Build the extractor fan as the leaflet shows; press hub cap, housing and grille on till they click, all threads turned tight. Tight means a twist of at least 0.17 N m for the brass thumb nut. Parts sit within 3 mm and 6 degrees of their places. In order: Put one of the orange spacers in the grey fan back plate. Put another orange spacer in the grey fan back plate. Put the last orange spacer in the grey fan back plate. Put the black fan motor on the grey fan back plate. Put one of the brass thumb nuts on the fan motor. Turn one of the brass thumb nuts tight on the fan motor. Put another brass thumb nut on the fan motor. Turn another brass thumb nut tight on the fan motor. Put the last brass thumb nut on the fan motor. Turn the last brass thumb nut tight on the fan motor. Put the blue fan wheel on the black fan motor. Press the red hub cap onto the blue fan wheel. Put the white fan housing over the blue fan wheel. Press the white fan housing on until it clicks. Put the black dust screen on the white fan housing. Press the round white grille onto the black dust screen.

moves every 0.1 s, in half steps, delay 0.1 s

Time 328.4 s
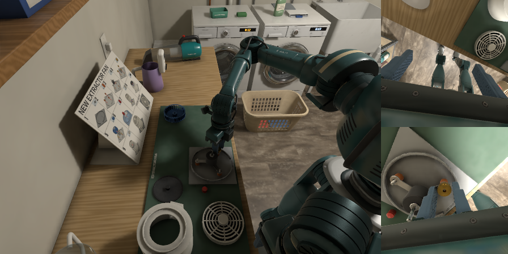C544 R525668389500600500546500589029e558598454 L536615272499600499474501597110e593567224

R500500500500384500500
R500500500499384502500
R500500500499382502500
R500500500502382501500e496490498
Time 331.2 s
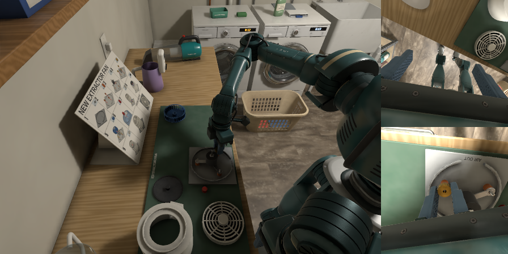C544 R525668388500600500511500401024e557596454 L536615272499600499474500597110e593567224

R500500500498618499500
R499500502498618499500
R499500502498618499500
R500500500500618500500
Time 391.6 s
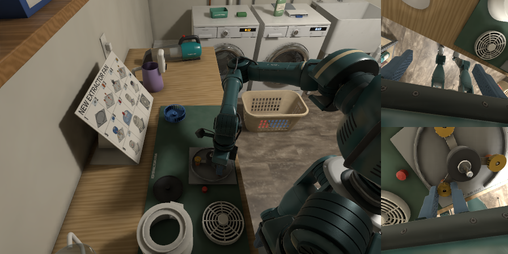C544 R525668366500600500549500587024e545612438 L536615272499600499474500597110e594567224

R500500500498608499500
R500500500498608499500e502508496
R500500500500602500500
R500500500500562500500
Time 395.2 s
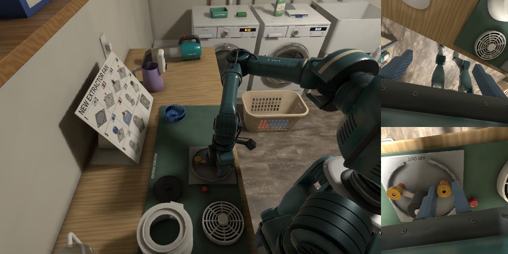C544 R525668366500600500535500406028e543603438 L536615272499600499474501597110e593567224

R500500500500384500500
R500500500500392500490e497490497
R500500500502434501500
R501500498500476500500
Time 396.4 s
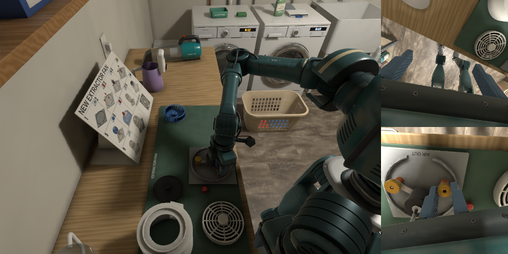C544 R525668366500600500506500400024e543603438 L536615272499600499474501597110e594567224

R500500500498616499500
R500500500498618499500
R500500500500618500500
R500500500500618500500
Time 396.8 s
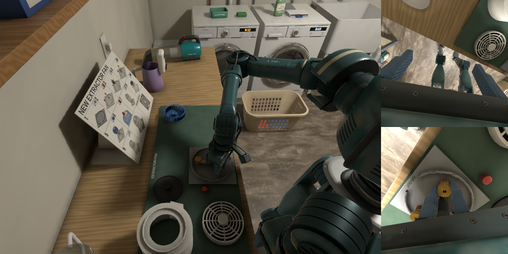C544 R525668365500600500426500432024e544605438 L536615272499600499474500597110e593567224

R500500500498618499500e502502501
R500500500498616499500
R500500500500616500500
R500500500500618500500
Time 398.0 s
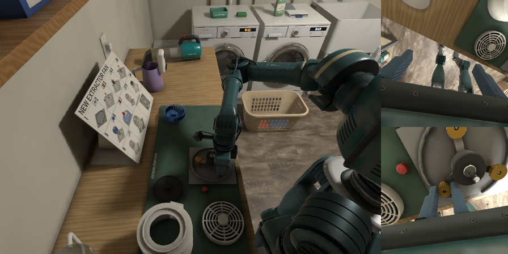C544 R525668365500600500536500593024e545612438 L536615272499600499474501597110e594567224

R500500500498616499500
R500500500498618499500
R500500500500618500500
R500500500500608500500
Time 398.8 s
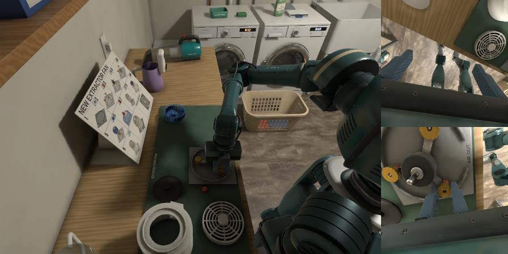C544 R525668366500600501600500501024e546615437 L536615272499600499474501597110e593567224

R500500500500500500510
R500500500500500500505
hold
hold
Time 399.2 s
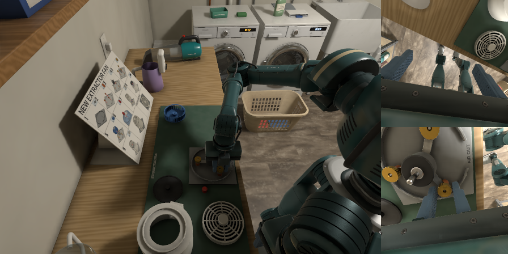C544 R525668366500600501600500501029e546615437 L536615272499600499474501597110e593567224

R500500500500492500500
R500500500500450500500e497488503
R500500500500406500500
R500500500500388500500
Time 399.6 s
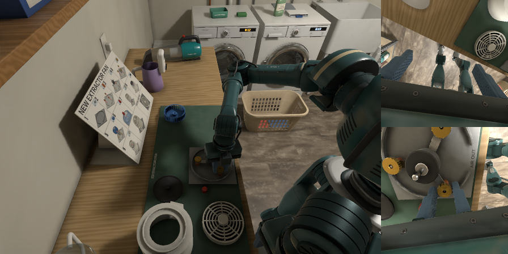C544 R525668365500600500593500537029e545613438 L536615272499600499474501597110e593567224

R500500500500384500500
R500500500500382500500
R500500500500382500500
R500500500499384502500e497484501
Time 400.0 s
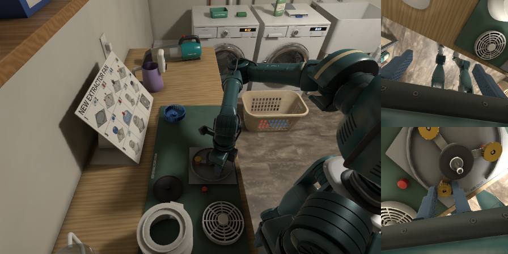C544 R525668365500600500529500596029e545611438 L536615272499600499474501597110e593567224

R500500500499384502500
R500500500502384501500
R500500500502382501500
R500500500500382500500
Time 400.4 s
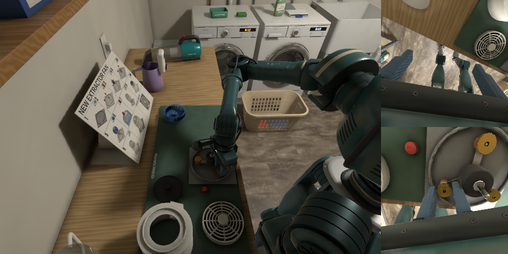C544 R525668365500600500444500583029e544609438 L536615272499600499474501597110e593567224

R500500500500384500500
R500500500500384500500e497486501
R500500500500382500500
R500500500499382502500
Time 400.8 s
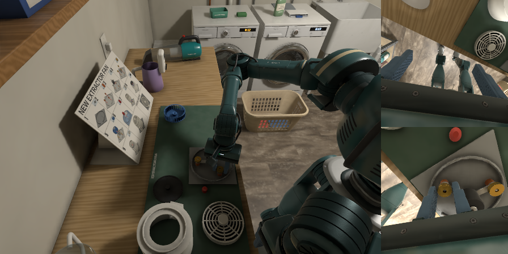C544 R524668366500600500400500509029e544607438 L536615272499600499474500597110e593567224

R500500500500384500500
R500500500500384500500
R500500500500384500500
R500498500500382500500e496486498
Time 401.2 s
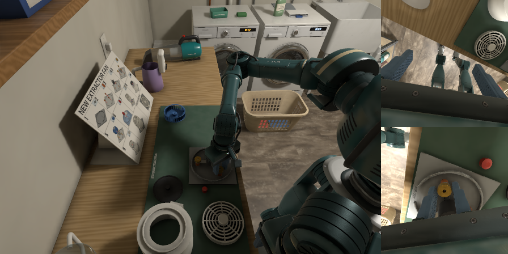C544 R525668366500600500430500428029e544605438 L536615272499600499474501597110e593567224

R500498500499382502500
R500500500499384502500
R502502501502384501500
R500500500502382501500
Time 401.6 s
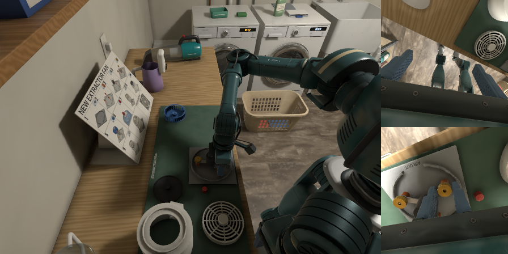C544 R525668366500600500512500401029e543603438 L536615272499600499474501597110e593567224

R500500500500382500500
R500500500500384500500e496486498
R500500500500392500490
R500500500500432500500
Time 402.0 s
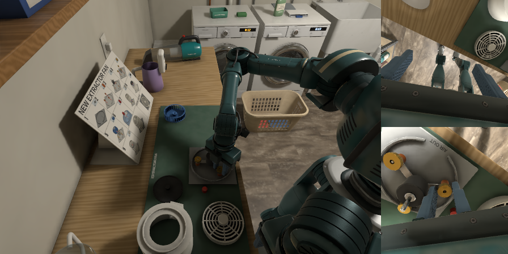C544 R525668366501600500584500445026e543601438 L536615272499600499474501597110e593567224

R500500500
hold
R500500500500508500500
R500500500500548500494
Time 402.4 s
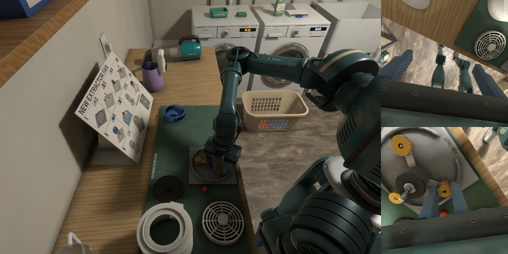C544 R525668366501600500588499452024e543601438 L536615272499600499474501597110e593567224

R500500500500594500500
R500500500500614500500
R500500500500612500500
R500500500500584500500
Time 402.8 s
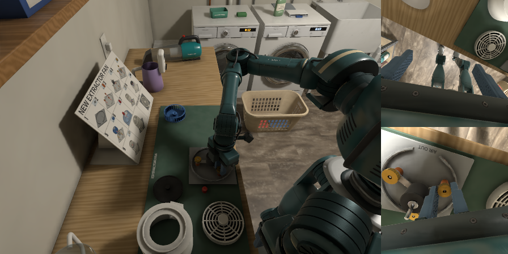C544 R525668366500600500529500404024e543603438 L536615272499600499474501597110e593567224

R500500500500554500500
R500500500500542500500
R500500500500538500500
R500500500500538500500
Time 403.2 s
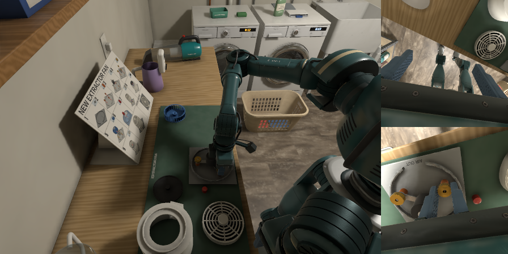C544 R525668365500600500493500400024e543604438 L536615272499600499474501597110e593567224

R500500500500544500500e500498500
R500500500498572499500
R500500500498600499500
R499500502500614500500
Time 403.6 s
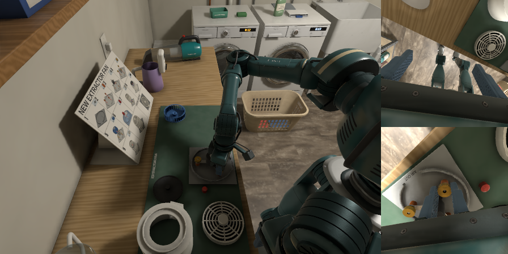C544 R525668365500600500443500418024e544605438 L536615272499600499474500597110e593567224

R499500502500618500500
R500500500498618499500e502504501
R500500500498616499500
R500500500498616499500
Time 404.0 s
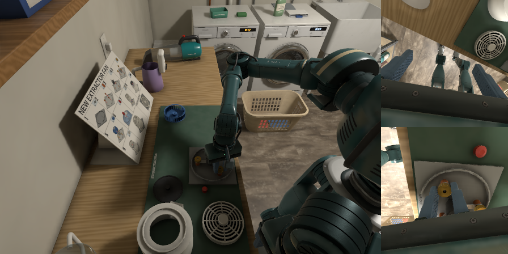C544 R525668366500600500400500493024e544606438 L536615272499600499474501597110e593567224

R500500500500612500500
R500500500501584498500
R500500500499556497500
R500500500498542499500
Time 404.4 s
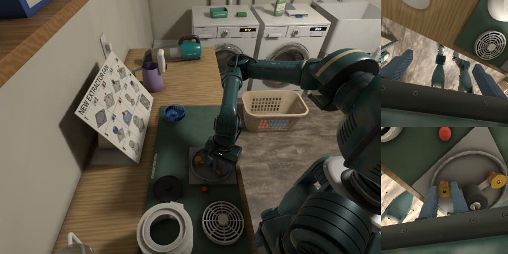C544 R524668366500600500417500555024e544608438 L536615272499600499474500597110e593567224

R500500500500538500500
R500500500500538500500e498496499
R500500500500544500500
R500500500500572500500
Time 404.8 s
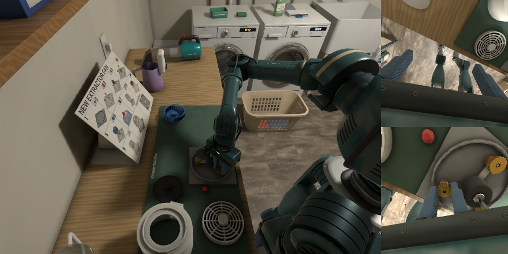C544 R524668366500600500438500578024e544608438 L536615272499600499474501597110e594567224

R500500500500600500500
R500500500500614500500
R500500500498612499500
R500500500498584499500
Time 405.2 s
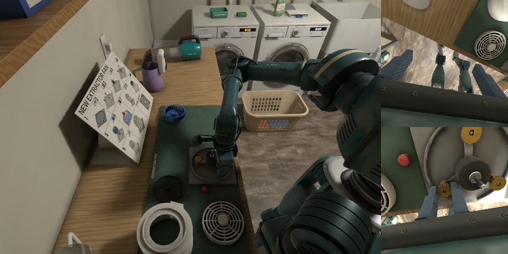C544 R524668366500600500513500599024e545611438 L536615272499600499474500597110e593567224

R500500500500554500500
R500500500500542500500e500500500
R500500500500540500500
R500500500500538500500
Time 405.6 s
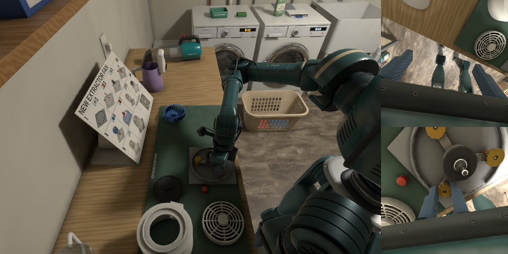C544 R524668366500600501548500588024e545611438 L536615272499600499474501597110e593567224

R500500500498542499500
R501500498498570499500
R501500498500602500500
R500500500500614500500e501506498
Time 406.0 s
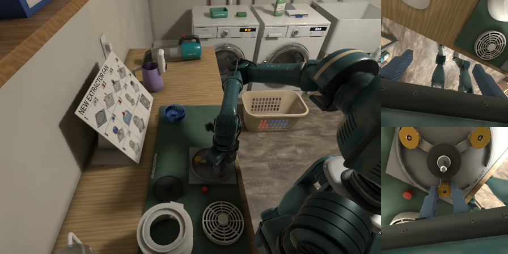C544 R525668366500600500586500551024e546613438 L536615272499600499474501597110e593567224

R500500500498608499500
R500500500498568499500
R500500500500524500500
hold
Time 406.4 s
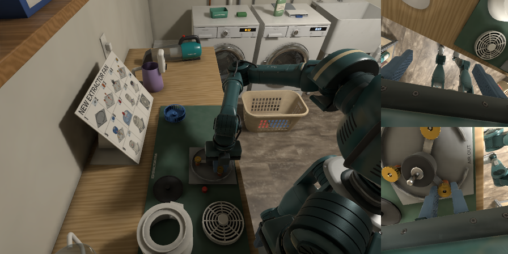C544 R525668366500600500600500501024e546614438 L536615272499600499474501597110e594567224

hold
R500500500500500500510
R500500500500500500505
hold
hold
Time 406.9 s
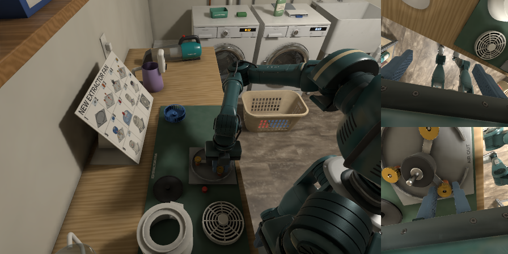C544 R525668366500600500600500501034e546614438 L536615272499600499474501597110e593567224

hold
hold
hold
hold
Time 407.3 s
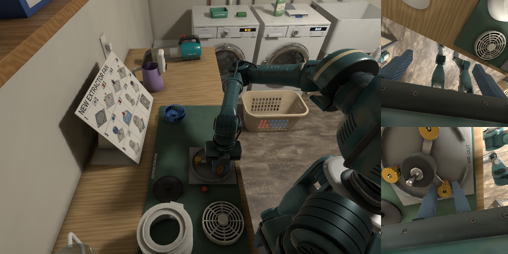C544 R525668366500600500600500501029e546614438 L536615272499600499474501597110e593567224

R500500500500492500500
R500500500500450500500
R500500500500406500500
R500500500500388500500
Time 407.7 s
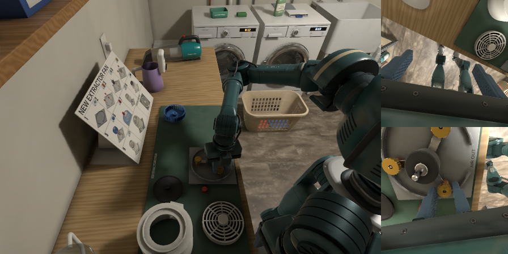C544 R525668366500600500593500537029e546614438 L536615272499600499474501597110e593567224

R500500500502384501500
R500500500502382501500e496486500
R500500500500382500500
R500500500500384500500
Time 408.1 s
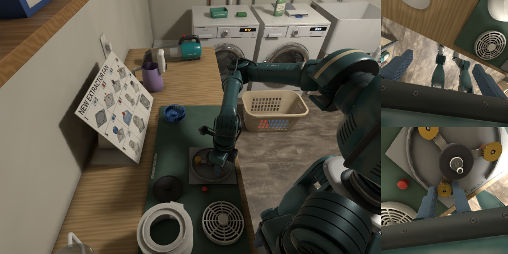C544 R525668366500600500530500595029e545611438 L536615272499600499474500597110e593567224

R500500500500384500500
R500500500499382502500e498486504
R500500500499382502500
R500500500500384500500
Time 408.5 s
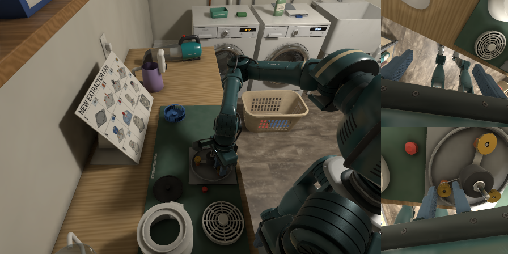C544 R525668366499600500444500583029e545609438 L536615272499600499474501597110e593567224

R500500500500384500500
R500500500500382500500
R500500500502382501500e494484498
R501500498499384502500
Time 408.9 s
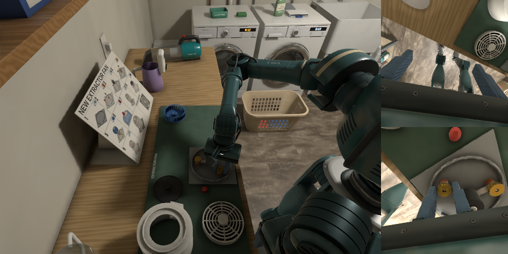C544 R525668366500600500400500509029e544606438 L536615272499600499474501597110e593567224

R501498498500384500500
R500500500500382500500
R500500500500382500500
R499500502500384500500
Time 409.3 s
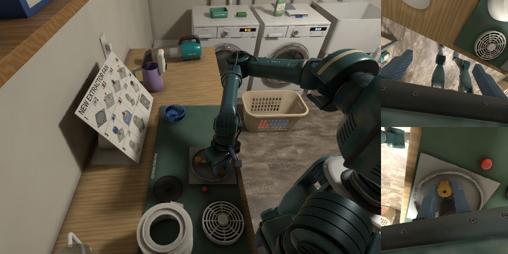C544 R525668365500600500430500428029e544605438 L536615272499600499474501597110e593567224

R500500500502384501500
R500500500501382503500
R500500500500382500500e497484501
R500500500500384500500
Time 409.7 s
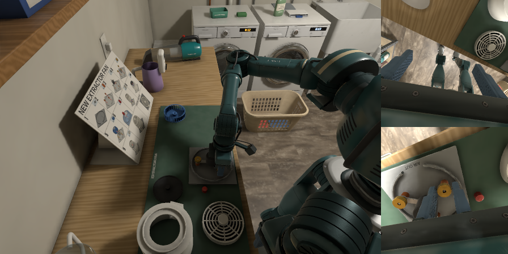C544 R525668366500600500512500401029e543603438 L536615272499600499474501597110e593567224

R500500500500384500500
R502500501500382500500
R500500500500390500490
R500500500500432500500
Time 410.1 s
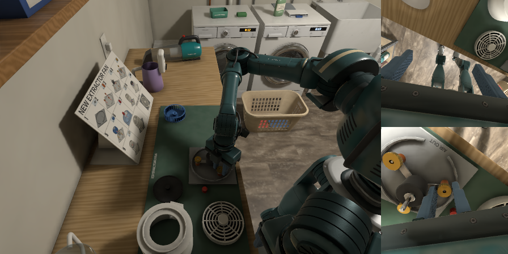C544 R525668366501600500584499445026e543602438 L536615272499600499474501597110e593567224

hold
hold
R500500500500508500500
R500500500500550500494
